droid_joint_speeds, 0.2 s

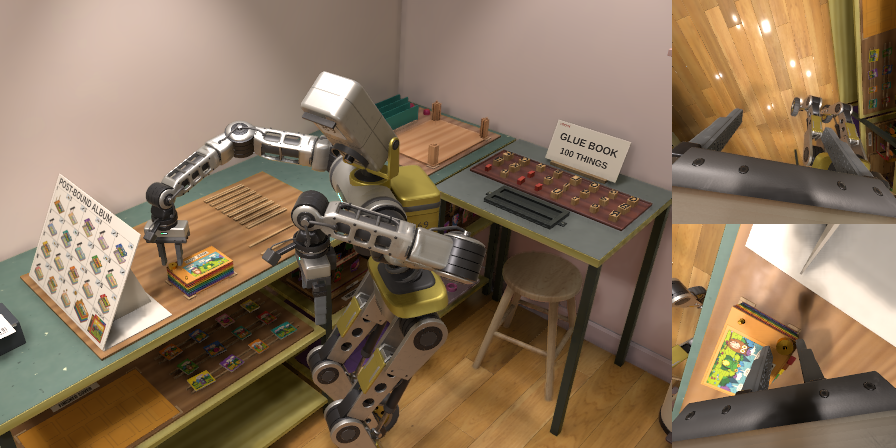R joints 100 27 -113 68 -74 76 144, 556 -188 88, 0 0 -100, 96 -29 0, 34. L joints 22 117 6 115 127 -104 26, 272 378 329, 0 0 -100, 0 -100 0, 110. Torso joints 368. Base. Camera 483 1423 1185, -20 -82 -54, -97 25 -1

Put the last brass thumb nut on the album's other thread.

[0.16, 0.19, 0.03, 0.30, 0.02, 0.06, 0.05, 0.69, 0.00, 0.00, 0.00, 0.00, 0.00, 0.00, 0.00, 0.00, 0.000, 0.000, 0.000, 0.00]
